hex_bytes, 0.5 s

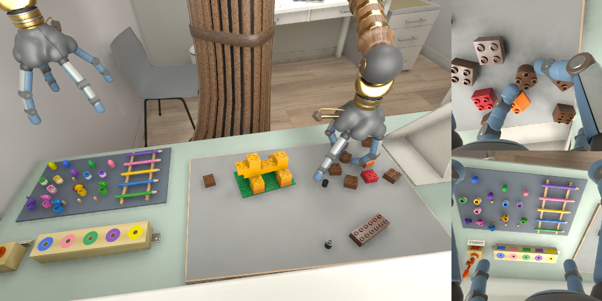R -438 326 566, 0 100 0, 83 0 -56, 195, tips 0 -110 179, 109 0 179, 0 109 179, -109 0 179. L 316 554 505, 0 100 0, -64 0 77, 38, tips 0 28 179, 146 0 158, 0 -30 179, -146 0 158. Base. Camera 595, -6 71 70, 100 9 0

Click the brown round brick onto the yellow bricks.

80080080080080080000080080080080080080080080080080080080081E810781800800800EE08007D37F680080080080082E7F8800800800800800800
